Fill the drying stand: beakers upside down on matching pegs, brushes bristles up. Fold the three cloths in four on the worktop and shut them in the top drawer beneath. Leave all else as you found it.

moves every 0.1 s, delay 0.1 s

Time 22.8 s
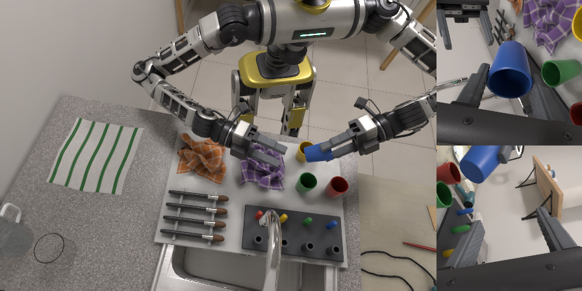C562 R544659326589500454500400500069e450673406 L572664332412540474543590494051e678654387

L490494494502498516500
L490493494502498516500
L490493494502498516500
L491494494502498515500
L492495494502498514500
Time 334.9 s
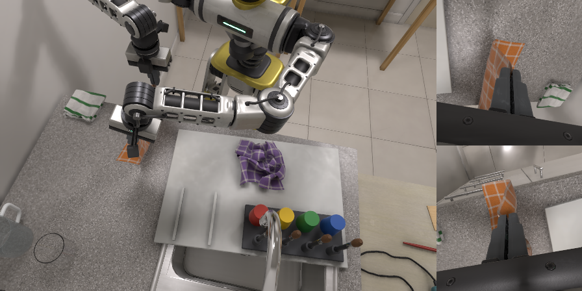C562 R459671395500600500598500478002e409619448 L448672344471596506407471521002e534632343

R514514496 L514514495499500496500
R514514497 L514514496499500495500
R514514496 L514514496499500495500
R514514496 L514514497498500496500e509502495
R514514496 L514514496498500496500e509502495
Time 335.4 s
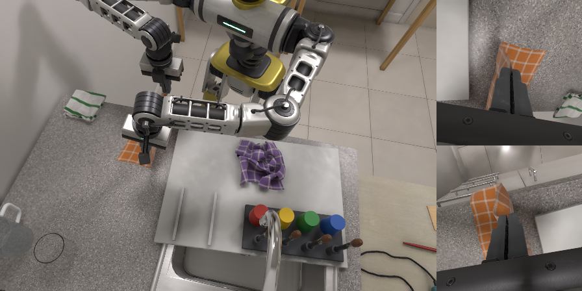C562 R467679394500600500598500478002e412620440 L455680342479598504405479521002e539635340

R514514497 L514513496499500495500e506502497
R513513497 L513513496499500495500e507504497
R510511497 L511511497499500497500e505502497
R508507497 L508507498500500498500e503500498
R505505499 L505505499500500498500e502502499
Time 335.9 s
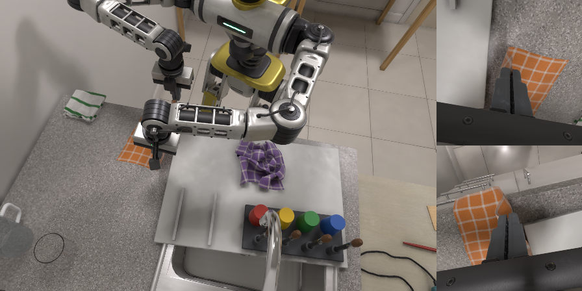C562 R473686392500600500598500478002e414623433 L462686341486599503403485521002e542636339

L502502499
hold
R500500500
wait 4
L498500501
R498500501 L496500502500501501500
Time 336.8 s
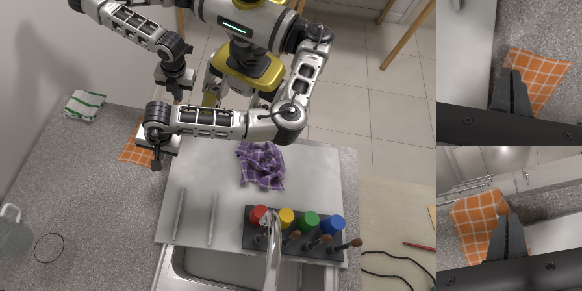C562 R474686392500600500598500478002e414623432 L462686341487599503403486521002e541636339

R497500501500501500500 L492499503
R496500502 L488499504500501501500
R494499503500502500500 L485500505500501502500
R492499503 L484500505501501502500
R491501503500502500500 L483501506501502502500
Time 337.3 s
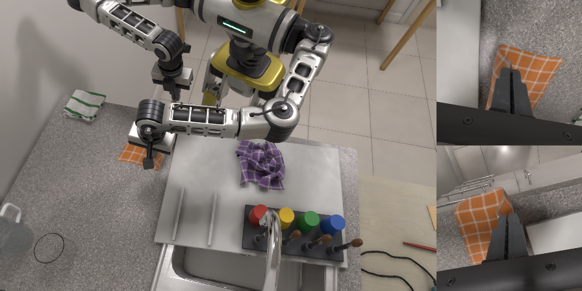C562 R471686393500600500597500476002e413623435 L456686343484599504404483523002e536637342

R488503504 L483502506500502502500
R486504505500502500500e495501513 L482504506500501502500
R484505506e495501515 L482505506501501502500
R483506506500501500500 L483507506501502502500
R483507506500501500500 L483507506500502502500
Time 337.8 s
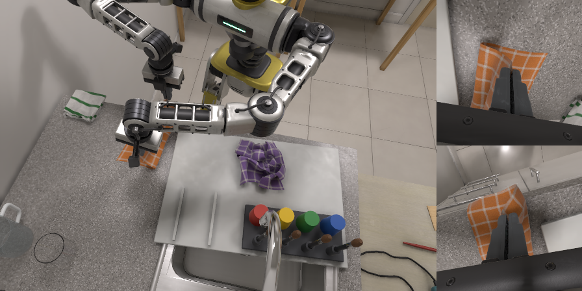C562 R463688395500600500596500474002e409624443 L446688346480598506406479526002e529639346

R484508505500502501500 L484507505500501502500
R485509505 L486509505500501502500
R487510504501501500500 L487511504500501502500
R488511504500501500500 L488512504500501502500
R488512504500502500500 L488512504501501501500
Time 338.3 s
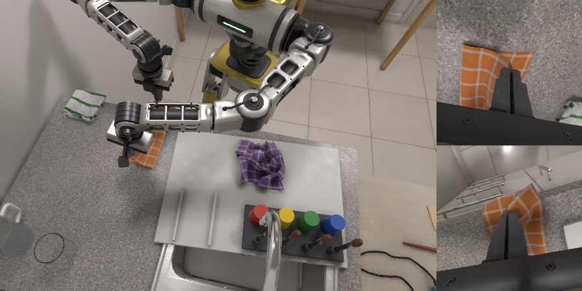C562 R455693398500600500596500471002e406628450 L438694348477597506407476528002e522642351

R489513504 L489512504501502501500
R490513503500501500500 L490512504
R491511503 L492512503500501502500
R493510503500501500500 L493511503
R495510502 L494509502
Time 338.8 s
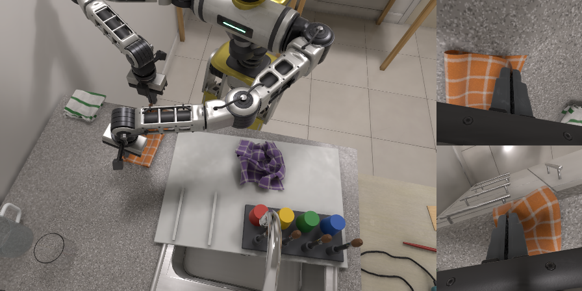C562 R450700399500600500595500469002e405632454 L433700349475596508408474530002e518646356

R496509501500501500500 L495509502500501501500
R496509501 L496509501
R496508501 L497508500
R496506501 L497506501
R498504501 L498505501
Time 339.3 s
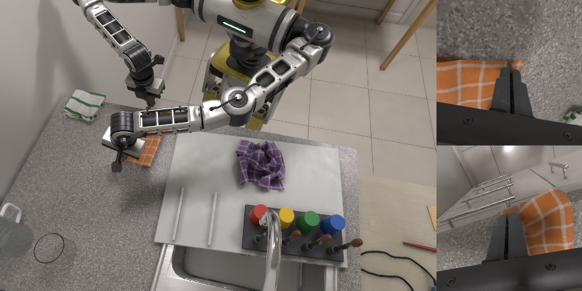C562 R447704400500600500595500469002e405634456 L431704350474596508409473531002e516648359

R499503501 L498503500
L499501500
hold
hold
hold
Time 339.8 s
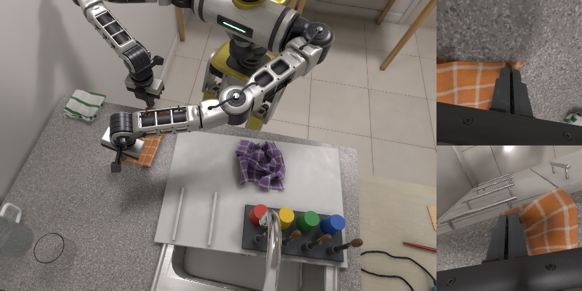C562 R447705400500600500595500469002e405635456 L430705350474596508409473531002e515649360

hold
R501498500
R502496499
R504493499
R506490499
R506488498
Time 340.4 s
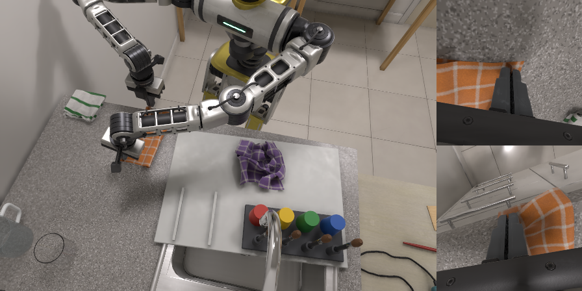C562 R448703400500600500595500469002e405634455 L430705350474596508409473531002e515649359

R507488498
R508490498e501491495
R509492497
R510495497500501500500
R510498497
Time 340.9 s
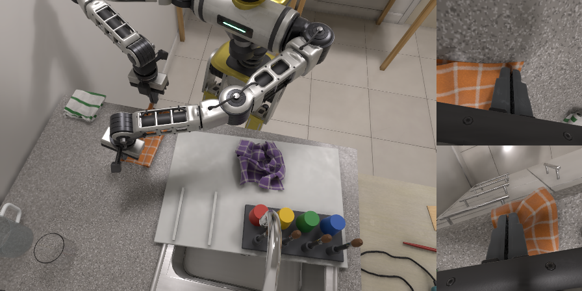C562 R453697399500600500595500469002e406630451 L430705350474596508409473531002e515649360

R507500498
R504503499
R501507500
R498509501
R496509501
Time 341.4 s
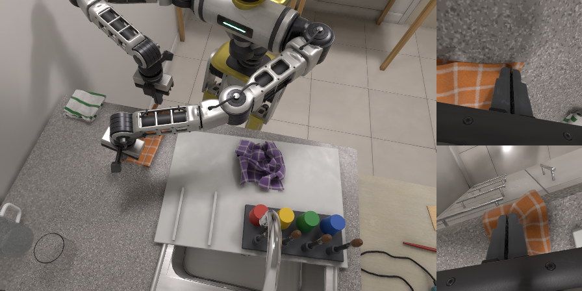C562 R455699398500600500595500468002e406631449 L430705350474596508409473531002e515649360

R496509501
R496510501
R497509501
R497506500
R498504500
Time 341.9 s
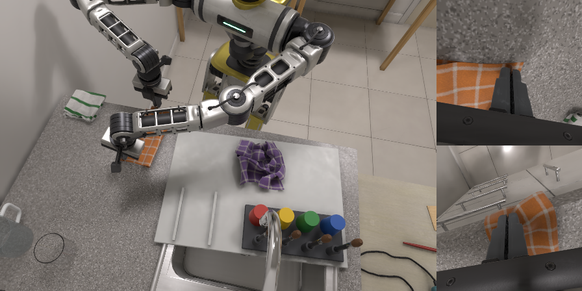C562 R453704399500600500595500468002e406634450 L430705350474596508409473531002e515649359

hold
hold
hold
R499497500 L500498500501500501500
R498494500500499500500 L501494500
R497490500500498500500 L501489499500499501500
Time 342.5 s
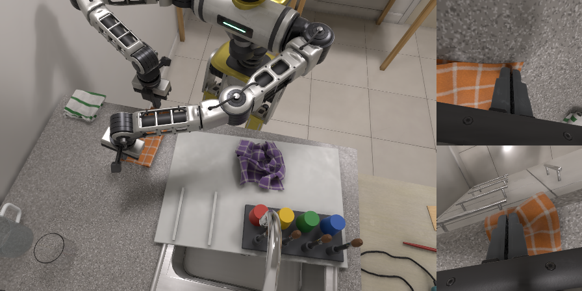C562 R453704399500600500595500468002e406633451 L430704350473596509409472530002e516648358

R495485501500498500500 L501484498500497501500
R493481501500497500500 L501479499501497502500e506488491
R492479501500497500500 L502477499501497502500e508486490
R492478500500497500500 L502477498501497502500
R492478501500497500500 L501476498501497502500
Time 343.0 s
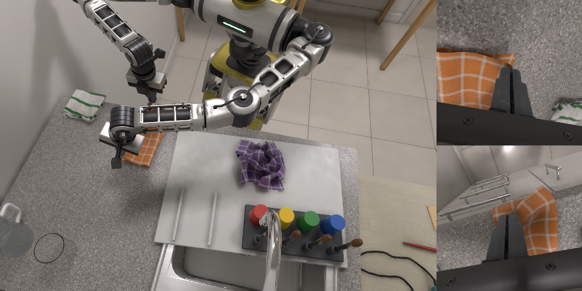C562 R449694399500600500596500473002e405630455 L431694349470595508408469526002e519643354

R492478501500497500500e501490508 L501475499501497502500
R492478500500497500500e502488506 L501475499501497502500
R493476500 L500475498501498503500
R493475500 L498474498501499504500
R493473499 L497472498501500504500
